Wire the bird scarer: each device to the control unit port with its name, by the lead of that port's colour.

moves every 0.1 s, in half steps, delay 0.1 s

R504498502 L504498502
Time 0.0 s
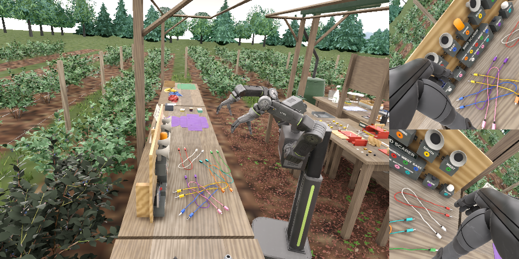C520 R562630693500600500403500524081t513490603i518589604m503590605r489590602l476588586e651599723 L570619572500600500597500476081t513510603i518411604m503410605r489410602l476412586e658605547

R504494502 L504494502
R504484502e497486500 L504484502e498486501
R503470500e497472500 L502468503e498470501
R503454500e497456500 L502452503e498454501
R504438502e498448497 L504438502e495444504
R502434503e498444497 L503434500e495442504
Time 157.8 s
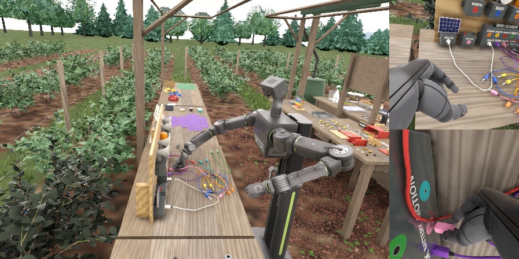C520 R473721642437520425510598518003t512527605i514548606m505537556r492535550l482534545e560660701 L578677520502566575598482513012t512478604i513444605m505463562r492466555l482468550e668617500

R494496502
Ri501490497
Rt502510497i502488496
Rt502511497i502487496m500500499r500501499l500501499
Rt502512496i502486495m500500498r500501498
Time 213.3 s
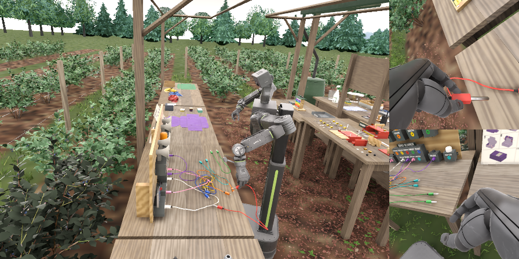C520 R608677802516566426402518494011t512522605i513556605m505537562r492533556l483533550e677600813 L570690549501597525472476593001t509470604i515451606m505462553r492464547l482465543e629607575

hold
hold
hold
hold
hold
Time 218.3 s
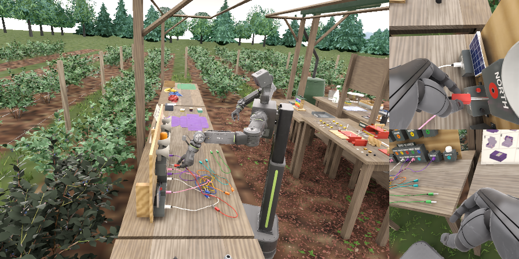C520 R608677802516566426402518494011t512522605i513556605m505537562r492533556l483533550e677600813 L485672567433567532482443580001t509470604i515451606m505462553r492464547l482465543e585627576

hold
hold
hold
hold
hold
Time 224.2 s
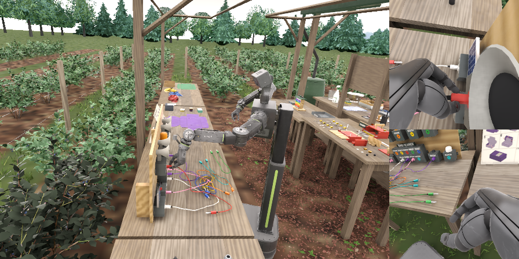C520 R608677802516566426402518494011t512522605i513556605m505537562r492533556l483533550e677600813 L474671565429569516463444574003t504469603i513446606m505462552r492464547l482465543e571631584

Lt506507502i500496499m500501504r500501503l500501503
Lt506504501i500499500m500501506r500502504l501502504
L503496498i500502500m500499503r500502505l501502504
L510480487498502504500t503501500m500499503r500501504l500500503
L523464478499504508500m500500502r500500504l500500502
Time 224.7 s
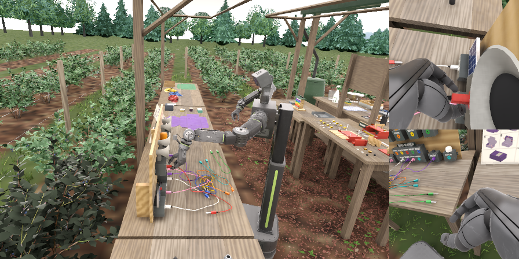C520 R608677802516566426402518494011t512522605i513556605m505537562r492533556l483533550e677600813 L474671565429569516463444574012t511477604i513443605m505463559r492466553l482467548e571631584

L551458482497508510500m500500502r500500502
L579466496495516506500l500500501
L608482527493522500500m500500502l500500501
L623498557491530492500
L624516592491534484500
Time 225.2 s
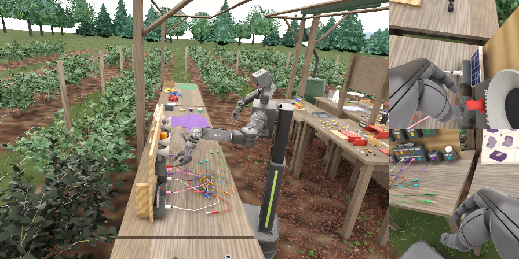C520 R608677802516566426402518494011t512522605i513556605m505537562r492533556l483533550e677600813 L486665565428566520472445579012t513477604i513444605m505463561r492466555l482467550e589626575

L614530615489536478500m500501501
L591544631488538477500
L567558640486538475500
L541572637486540478500
L520582633487538482500
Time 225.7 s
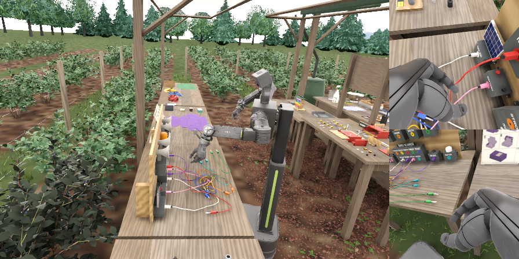C520 R608677802516566426402518494011t512522605i513556605m505537562r492533556l483533550e677600813 L505673588443577529485455588011t513477604i513444605m505464563r492466555l482467550e597622573

L502588619489536488500
L495588604490534497500
L496586578492530506500
L507580550494524515500
L528570504494516522500
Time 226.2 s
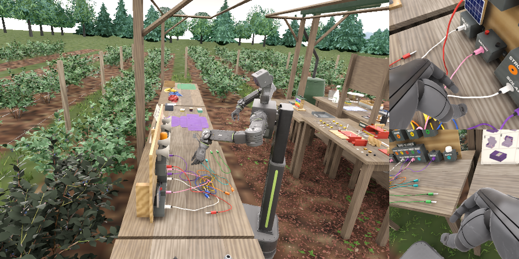C520 R608677802516566426402518494011t512522605i513556605m505537562r492533556l483533550e677600813 L505690609454582534504463593011t513477604i513444605m505464563r492466555l482467550e587628576

L552562459492508526500
L569556413489500526500
L579554383486492521500e573468480
L583550370484486515500e578488481
L581548369483482510500e587516482
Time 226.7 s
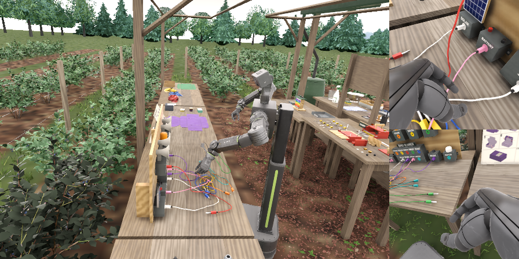C520 R608677802516566426402518494011t512522605i513556605m505537562r492533556l483533550e677600813 L516702597442576530512472595011t513477604i513444605m505464563r492466555l482467550e599623572

Re503502500 L581548369482478509500e593534487
Re504502499 L586552368482476506500e596546491
L591552364480474503500e596552498
L593552365478472501500e592554503
L591548371478472501500e580550507
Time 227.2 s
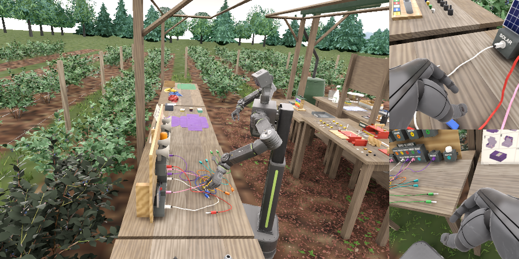C520 R608677802516566426402518494011t512522605i513556605m505537562r492533556l483533550e677601813 L531711569435575511498485599011t513477604i513444605m505464563r492466555l482467550e617631571

L585544384478474501500e574552512
L575536401481478502500e568558517
L563530418484480499500e566562521
L547522440489486498500e556554521
L533514458492490499500e539546518
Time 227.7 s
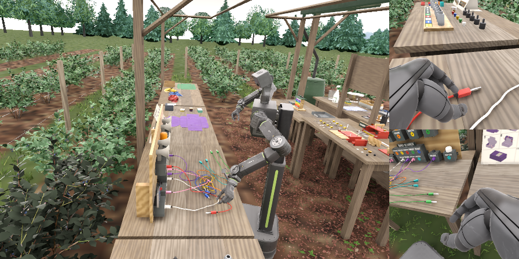C520 R608677802516566426402518494011t512522605i513556605m505537562r492533556l483533550e677601813 L547719547434575489482498598011t513477604i513444605m505464563r492466555l482467550e631642574

L520508477
L509504488497496500500
hold
L502500499
hold
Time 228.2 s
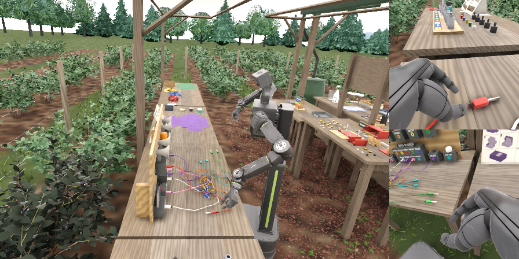C520 R608677802516566426402518494011t512522605i513556605m505537562r492533556l483533550e677601813 L550720543435575486479500598011t513477604i513444605m505464563r492466555l482467550e634645575

hold
hold
L500500500
L498500501
hold
L497500500
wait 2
L500500500
hold
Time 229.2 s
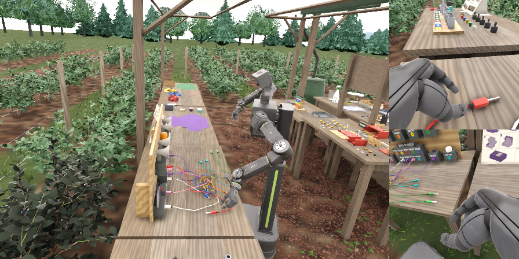C520 R608677802516566426402518494011t512522605i513556605m505537562r492533556l483533550e677601813 L549720543435575486479500598011t513477604i513444605m505464563r492466555l482467550e633645575

hold
L488500497e497512502
L472502493500502500500e491524504
L457512490500504500500e492558516
L449526486500508500500e499604538
L454538489e504624555
L468542494e502618559
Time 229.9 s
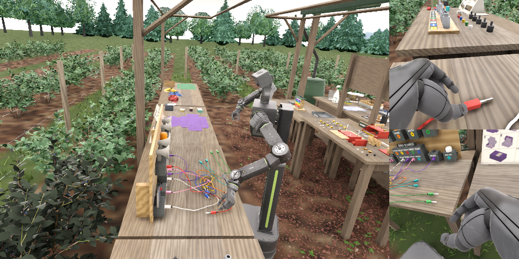C520 R608677802516566426402518494011t512522605i513556605m505537562r492533556l483533550e677601813 L543723541435575487482500598011t513477604i513444605m505464563r492466555l482467550e633658580

L483538500e500588550
L492530503e498560537
L497518502e500534523
hold
hold
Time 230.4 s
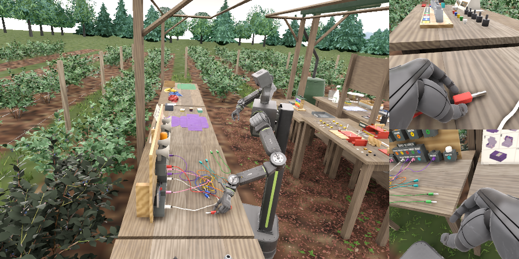C520 R608677802516566426402518494011t512522605i513556605m505537562r492533556l483533550e677601813 L540729541434575489483500599011t513477604i513444605m505464563r492466555l482467550e632670587

Lt500499500i500502500
Lt500496500i500505500
hold
Lt500496500i501505500
Lt500496500i501505500
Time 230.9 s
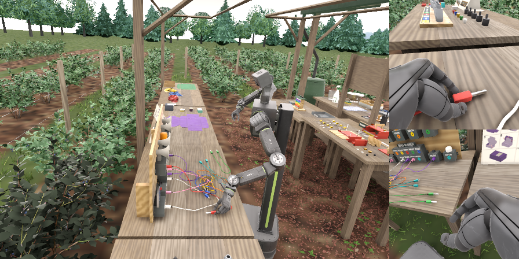C520 R608677802516566426402518494011t512522605i513556605m505537562r492533556l483533550e677601813 L539729541434575489483500599006t513474604i513448605m505464563r492466555l482467550e632671587

Li501505500
Lt500499500i500502500
Lt501492497i501509496m500500499r500500499l501500499
Lt502484494i503516493m500500497r500500497l501500498
Lt502480492i503520491
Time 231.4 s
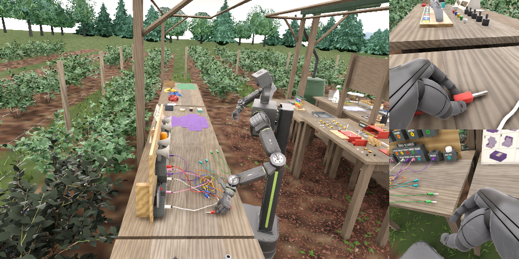C520 R608677802516566426402518494011t512522605i513556605m505537562r492533556l483533550e677601813 L540729541434575489483500599002t513472604i514452605m505464562r492466554l482467549e632671587

Li503518492m500500497l500500498
Li501519491m500500497r500500498l500500498
Lt503481493r500500498
Lm500500497r500500498l500500498
hold
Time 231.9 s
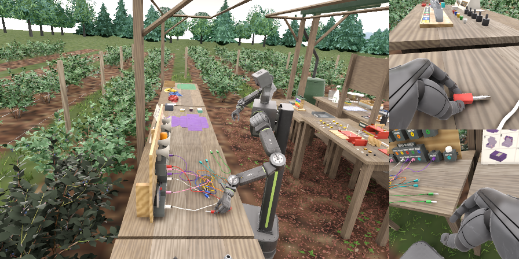C520 R608677802516566426402518494011t512522605i513556605m505537562r492533556l483533550e677601813 L539729541434575489483500599001t511471604i516452605m505464558r492467551l482467546e632671587

Li501520491m500500497r500500498l500499498
hold
hold
L502488499m500499498r500499498l500499498
L500472497503502500500
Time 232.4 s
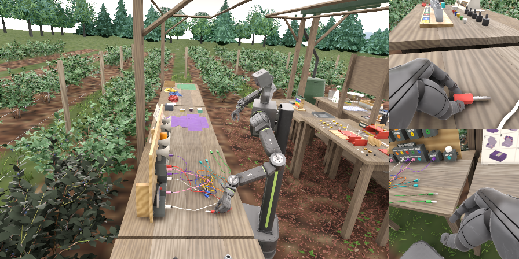C520 R608677802516566426402518494011t512522605i513556605m505537562r492533556l483533550e677601813 L540729541434575489483500599001t510471604i516452605m505464554r492466549l482466544e633671587

L500450500507502500500
L498430507513502500500
L494412522518502501500t505480493i501520491r499499499
L487398540525502504500
L481390562534504505500
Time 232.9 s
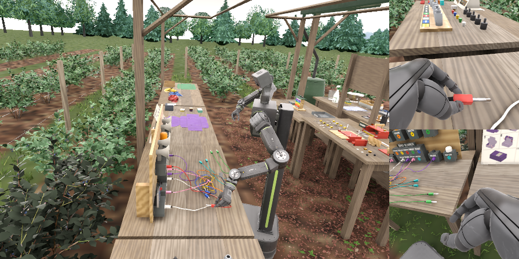C520 R608677802516566426402518494011t512522605i513556605m505537562r492533556l483533550e677601813 L539715544434575496484491598001t509471604i515452605m505463553r491465547l482465543e636662582

L477388580539504506500
L475396599546504505500
L471408614552506506500
L469426626558506504500e483462480
L467444632561506502500e472464479
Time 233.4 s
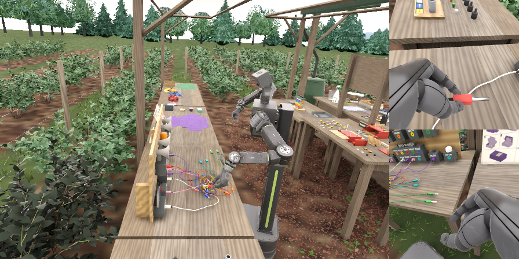C520 R608677802516566426402518494011t512522605i513556605m505537562r492533556l483533550e677601813 L534695563431570520487461591001t509471604i514452605m505463553r491465547l482465543e636654579

L461462637564506499500e460476480
L456476641566506498500e446492485
L446488641565504496500e430502487
L437502640562504493500e418500487
L427514635560504490500t504480492r500499500e400494487
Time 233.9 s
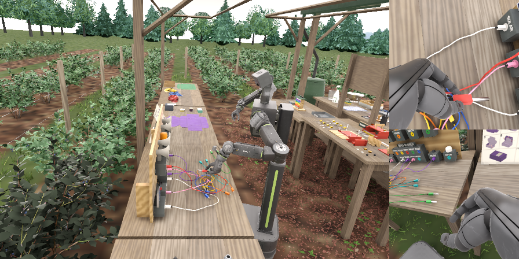C520 R608677802516566426402518494011t512522605i513556605m505537562r492533556l483533550e677601813 L524690592433556549489427567001t509471604i514452605m505463553r491465547l482465543e626651575

L419524628557502490500e389474486
L411532622553500490500t506479492i504521490e374440485
L407536613548498491500e354408492
L401538605543494490500e333384508
L395540599538492491500e321386535
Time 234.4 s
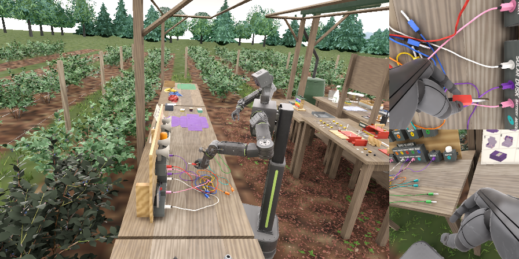C520 R608677802516566426402518494011t512522605i513556605m505537562r492533556l483533550e677601813 L505696618436538567483408536001t509471604i513452605m505463553r491464547l482465543e600639573

Re500500500 L396538591532490493500e330416553
L400536580528488497500e354454562
Re497496500 L411528565523488498500e387488560
L423522548517490500500e417506552
L439512526
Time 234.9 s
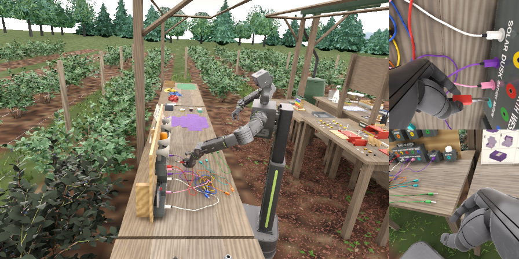C520 R608677802516566426402518494011t512522605i513556605m505537562r492533556l483533550e677600813 L488702632433529569478404519001t509471604i513452605m505463553r491464547l482465543e573628583

L454506509506496501500
L470500500
L482498496
hold
L496498498500498500500
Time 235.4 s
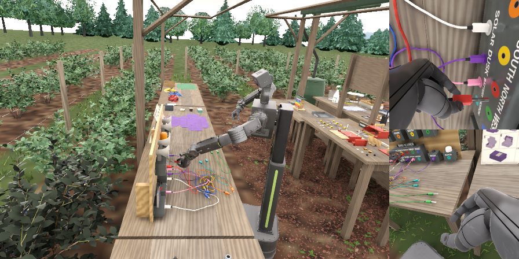C520 R608677802516566426402518494011t512522605i513556605m505537562r492533556l483533550e677600813 L482702633432527568478404516001t509471604i513452605m505463553r491464547l482465543e568630587

hold
hold
hold
hold
hold
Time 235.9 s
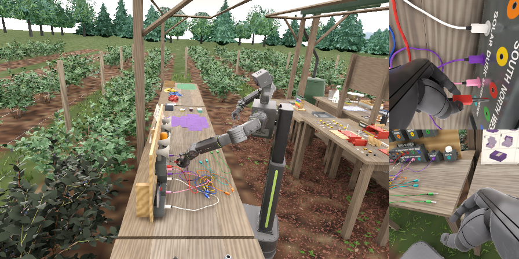C520 R608677802516566426402518494011t512522605i513556605m505537562r492533556l483533550e677600813 L481702633432527568478404516001t509471604i513452605m505463553r491464547l482465543e567630587

hold
L503498498
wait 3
L497508492501500494500
L490514487501498492500
L487516490501498492500
L488512494
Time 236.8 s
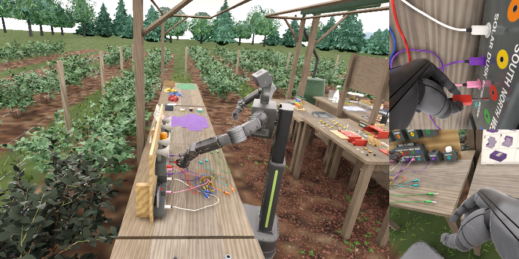C520 R608677802516566426402518494011t512522605i513556605m505537562r492533556l483533550e677600813 L480704631432529568475404516001t509471604i513452605m505463553r491464547l482465543e566630588

L492506499
L494502502
L493500500500494500500
L491498502498490501500
L491500502500484503500
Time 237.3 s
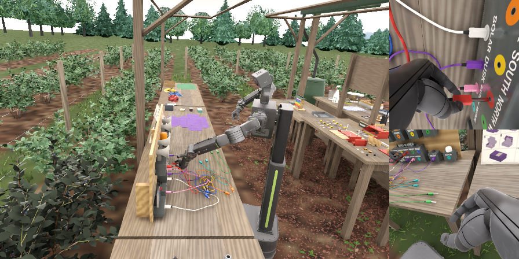C520 R608677802516566426402518494011t512522605i513556605m505537562r492533556l483533550e677600813 L478705631431530566473405515001t509471604i513452605m505463553r491464547l482465543e564631589

L494500502500482503500
L496498501
L498498501
hold
hold
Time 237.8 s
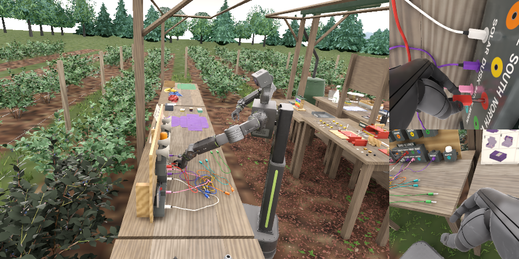C520 R608677802516566426402518494011t512522605i513556605m505537562r492533556l483533550e677600813 L477705631426529560473405513001t509471604i513452605m505463553r491464547l482465543e564630590

hold
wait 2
L493498498t507474489i505526487
L486498498t507473488i505527486
L484498499500498497500t507472487
L483496500i505527485
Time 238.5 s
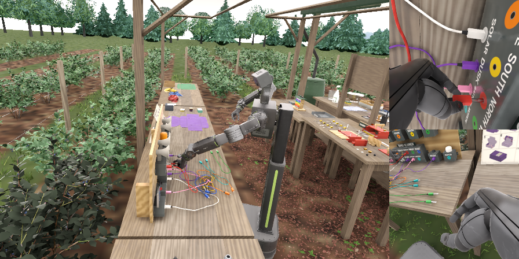C520 R608677802516566426402518494011t512522605i513556605m505537562r492533556l483533550e677600813 L476705631426529560473405513000t508471604i514452606m505463553r491464547l482465543e563630591

L481496502501498494500
L478494501
L481496502501498494500
L483494500501498494500
L481494502501498494500
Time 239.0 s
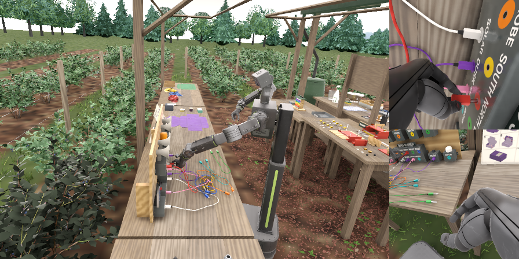C520 R608677802516566426402518494011t512522605i513556605m505537562r492533556l483533550e677600813 L473705631426532559469406513000t506469603i514452606m505463553r491464547l482465543e560631593

L477494502
L476498501500498497500
L477500500
L477500500
L477500502500500500500
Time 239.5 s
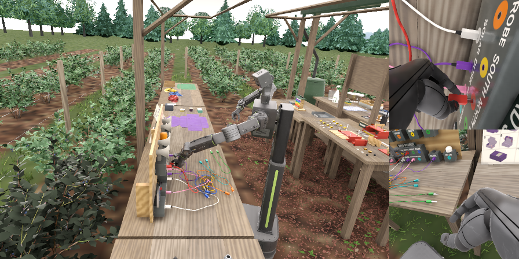C520 R609677802516566426402518494011t512522605i513556605m505537562r492533556l483533550e677600813 L472705631427535559466407512000t502467602i514451606m505463553r491464547l482465543e559631595

L474500502
L472500503
hold
Lt515479491i506529484
L478500504
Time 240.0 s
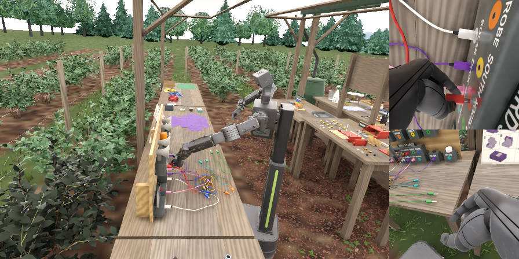C520 R609676802516566426402517494011t512522605i513556605m505537562r492533556l483533550e677600813 L471704631428535559465407513000t499465600i514451606m505463553r491464547l482465543e558632596

hold
hold
hold
L498498501
L513498498
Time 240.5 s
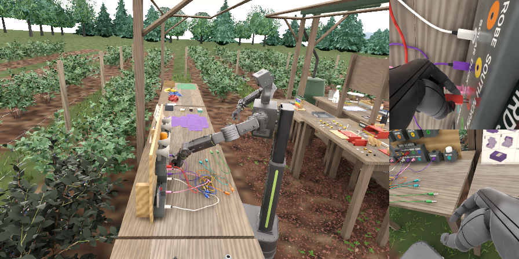C520 R609677802516566426402518494011t512522605i513556605m505537562r492533556l483533550e677600813 L471704630428535559465407513000t499465600i513451606m505463553r491464547l482465543e558632596

L514498499
Lt511483494i504522490
L510496500t503493499i501507498
Lt499499499i499499500
Lt500500499i499498500
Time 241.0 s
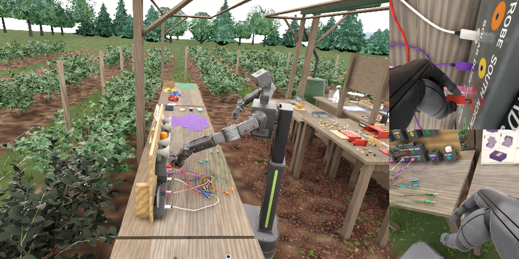C520 R608677802516566426402518494011t512522605i513556605m505537562r492533556l483533550e677600813 L472704630427535559466407512000t499468601i514451606m505463553r491464547l482465543e560631593

Lt500500499i499497500
Lt501501500i500497500
Lt502505501i499494500m500500501r500501501l500500501
L502498499t509509502i499493499m500502503r500502503
Lt510508503i499496500m500501506r500501505l500502504
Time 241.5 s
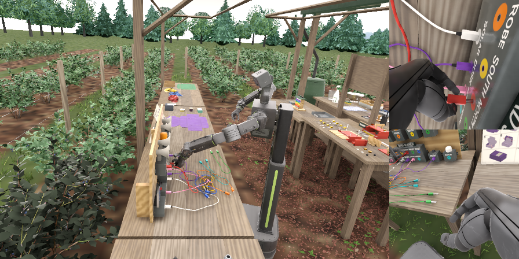C520 R608677802516566426402518494011t512522605i513556605m505537562r492533556l483533550e677600813 L472704630427535559466407512006t501472602i513445606m505463554r491465548l481465543e560630593

Lt510505502m500500504l500501503
Li500501500m500500503r500500502l501502505
Lm500500502r500500502
Lt502500501m500500502l501501503
Lm500500502r500500502
Lm500500502r500500502l500500501
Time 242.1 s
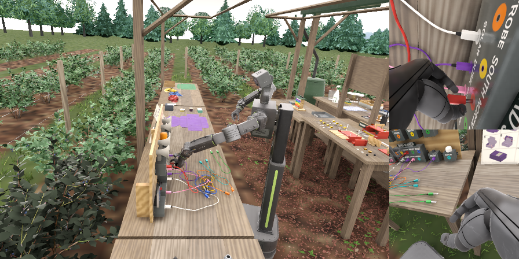C520 R608677802516566426402518494011t512522605i513556605m505537562r492533556l483533550e677600813 L472704630427535559466407512011t512477605i512444605m506464560r491466554l482467549e560631593

Lm500500502
hold
Lm500499502r500500501
hold
L503500500500500503500
L510502503500506513500
L518504507500512523500
L524504509498516531500
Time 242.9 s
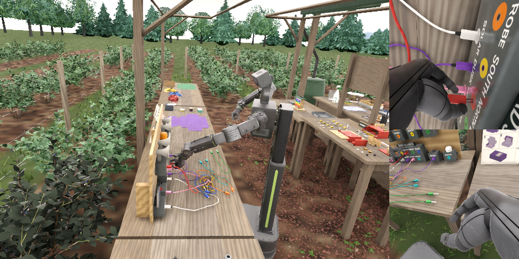C520 R608677802516566426402518494011t512522605i513556605m505537562r492533556l483533550e677600813 L473705631427531561471405513011t512477605i512444605m506463562r492466555l482467550e561631592

L527506510498518537500
L528506511497520540500
L527506510498520537500r500501500
L521504504498514527500
L512500503499508516500
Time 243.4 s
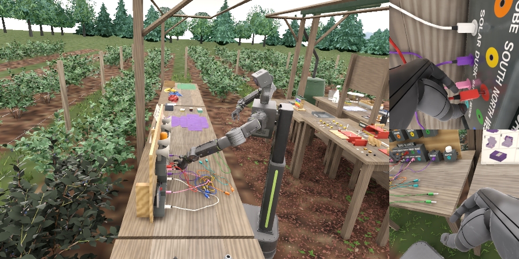C520 R608677802516566426402518494011t512522605i513556605m505537562r492533556l483533550e677600813 L478706633430515570497402518011t512477605i512444605m506463562r492467555l482467550e567635587

L507500500r500500501
Lt500496500i500503500
Lt500494500i500505500r500499500
Lt500494500i500506500
Lt501494500i501506500
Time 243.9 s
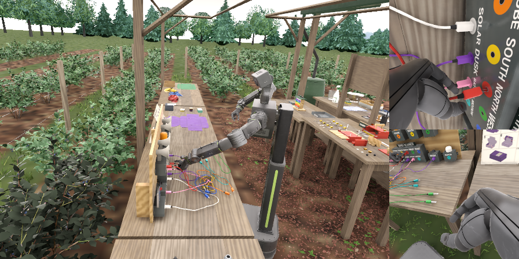C520 R608677802516566426402518494011t513522605i513556605m505537562r492533556l483533550e677600813 L478706633430513570499402518004t512473605i513448606m506463562r492466555l482467550e568635587

Lt500494500i501506500
Lt500494500i501506500
Lt500494500i501506500
Lt500497499i500504499
Lt501491497i501509497m500500499
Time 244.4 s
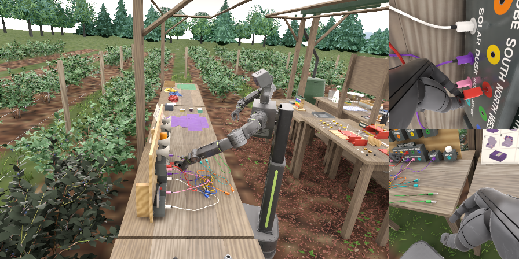C520 R608677802516566426402518494011t512522605i513556605m505537562r492533556l483533550e677600813 L478706633430513570499402517000t512468606i514453607m506463562r492466555l482467550e568635587

Lt501485495i502515495m500500497r500500498l500500498
Lt502480493i503517493l501500498
Lm500500497r500500497
Lm500500497l501499498
L497498500r500500498
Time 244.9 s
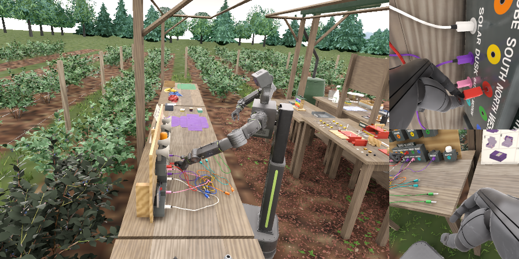C520 R608677802516566426402518494011t512522605i513556605m505537562r492533556l483533550e677600813 L478706633430513570499402517000t513466605i514455606m506463559r492466553l483467548e568635587

L493498500t502482493m500500497r500500498l500500498
L491496502t502481493i503518493r500500498l500500498
L488496501m500500497r500500498
L486496501i503518492r500500498l500500498
L484498499
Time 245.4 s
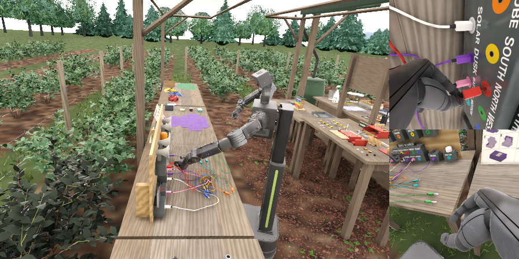C520 R608677802516566426402518494011t512522605i513556605m505537562r492533556l483533550e677600813 L478705633430513570499402517000t511466605i514455606m506463555r492466550l482467545e567636587

L482498499i503518492m500499498r500499498l500499498
L480498497
L479498498
L474498499
L472498499r500499499l500499500
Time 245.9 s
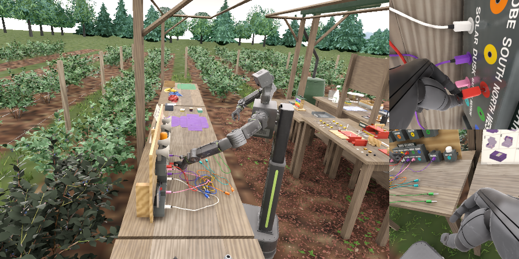C520 R609677802516566426402517494011t512522605i513556605m505537562r492533556l483533550e677600813 L476705633430514571498402517000t511464605i515454606m506462553r492465548l482466543e567637588

L472498499
hold
hold
hold
hold
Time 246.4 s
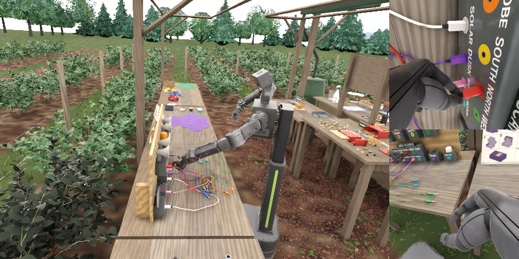C520 R608677802516566426402518494011t512522605i513556605m505537562r492533556l483533550e677600813 L475705633431514571498402517000t511464605i515455606m506462553r492464547l482465543e565637589

L500498500
L511498502
L514498502t502490496i501512495m500501502r500500501l500500501
Lt501503499i499499499m500500505r500503503l501502503
Lt500512499i497490499m500502507r500501504l500501504
Lt500514499i498488499m500501507r500501504l500501504
